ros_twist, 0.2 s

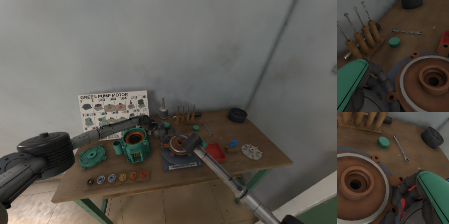R 523 -67 80, 4 6 -100, 88 -48 1, 7, tips 18 31 108, 18 60 109, 6 45 62, -10 42 56, -22 41 51. L 596 57 82, -17 -35 -92, -88 48 -2, 6, tips 17 -32 107, 18 -61 109, 6 -45 63, -10 -43 56, -22 -42 51. Base. Camera 114 10 632, 80 9 -59, 11 -99 -1

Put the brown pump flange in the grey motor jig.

right_twist: {linear: {x: 0.001, y: -0.002, z: -0.009}, angular: {x: 0.00, y: 0.03, z: 0.00}}
right_gripper: {position: 0.000}
right_thumb: {thumb_x: 0.000, thumb_y: 0.000, thumb_z: 0.000}
right_index: {index_x: 0.000, index_y: 0.000, index_z: 0.000}
right_middle: {middle_x: 0.000, middle_y: 0.000, middle_z: 0.000}
right_ring: {ring_x: 0.000, ring_y: 0.000, ring_z: 0.000}
right_little: {little_x: 0.000, little_y: 0.000, little_z: 0.000}
left_twist: {linear: {x: -0.001, y: 0.001, z: -0.013}, angular: {x: -0.01, y: 0.02, z: 0.00}}
left_gripper: {position: 0.000}
left_thumb: {thumb_x: 0.000, thumb_y: 0.000, thumb_z: 0.000}
left_index: {index_x: 0.000, index_y: 0.000, index_z: 0.000}
left_middle: {middle_x: 0.000, middle_y: 0.000, middle_z: 0.000}
left_ring: {ring_x: 0.000, ring_y: 0.000, ring_z: 0.000}
left_little: {little_x: 0.000, little_y: 0.000, little_z: 0.000}
cmd_vel: {linear: {x: 0.000, y: 0.000}, angular: {z: 0.00}}
